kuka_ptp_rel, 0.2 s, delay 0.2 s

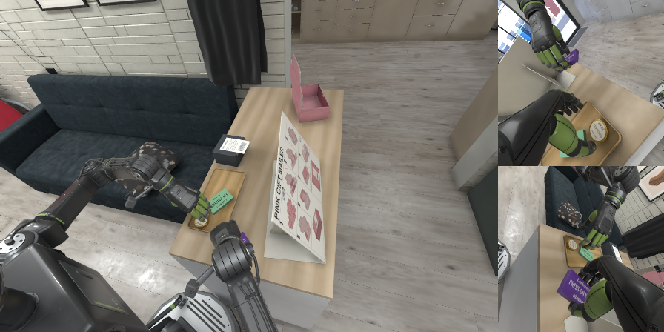R joints 84 72 -66 131 98 -67 -13, 372 -189 124, 17 -6 -98, 34 94 1, 45, tips 14 15 124, 21 75 125, 4 75 125, -12 74 121, -28 71 109. L joints 77 33 -65 114 86 -74 -10, 403 9 93, 11 2 -99, -7 100 1, 67, tips 15 -6 125, 21 -88 126, 4 -88 125, -13 -89 122, -28 -90 109. Torso joints 366. Base. Camera 250 -442 761, 47 46 -75, 57 -81 -13

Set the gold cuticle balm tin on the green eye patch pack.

R: PTP_REL {A1 0.01, A2 -0.06, A3 -0.01, A4 -0.03, A5 -0.03, A6 -0.02, A7 0.03}
R: GRIP(30.6)
L: PTP_REL {A1 -2.55, A2 0.54, A3 -0.51, A4 -0.68, A5 0.07, A6 1.50, A7 -4.44}
L: GRIP(65.0)
L: SET_thumb({thumb_x -0.2, thumb_y -2.9, thumb_z 0.2})
L: SET_index({index_x 0.0, index_y 1.0, index_z 0.0})
L: SET_middle({middle_x 0.0, middle_y 1.0, middle_z 0.0})
L: SET_ring({ring_x 0.1, ring_y 2.2, ring_z 0.0})
